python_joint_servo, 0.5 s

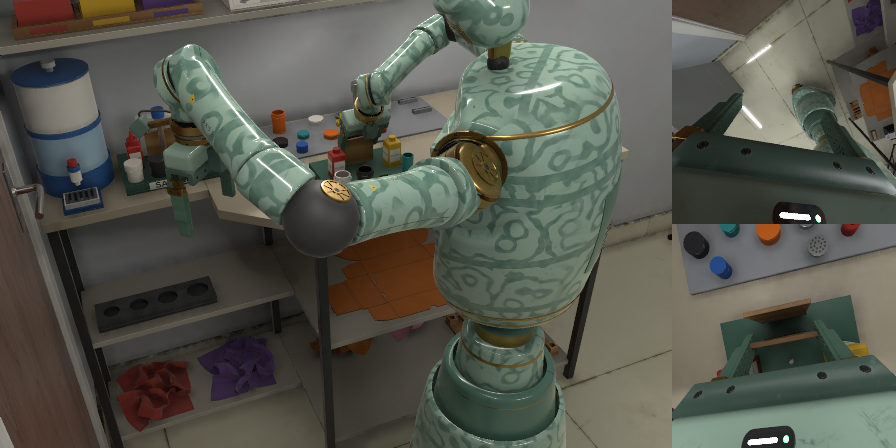R joints 104 55 -114 126 90 -106 -26, 453 -304 83, 34 -36 -87, -70 -71 2, 79. L joints 144 70 -112 101 162 -139 84, 413 410 324, 0 0 -100, 0 -100 0, 110. Torso joints 325. Base. Camera -135 1150 889, 34 -76 -56, -92 -39 -3
right.servo_j([1.814, 0.952, -1.994, 2.198, 1.565, -1.855, -0.447])
right.gripper.move(0.079)
left.servo_j([2.509, 1.221, -1.959, 1.760, 2.833, -2.423, 1.467])
left.gripper.move(0.110)
torso.move(0.325)
base.move(0.000, 0.000, 0.000)

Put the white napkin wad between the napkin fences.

right.servo_j([1.828, 0.955, -1.991, 2.204, 1.584, -1.865, -0.447])
right.gripper.move(0.094)
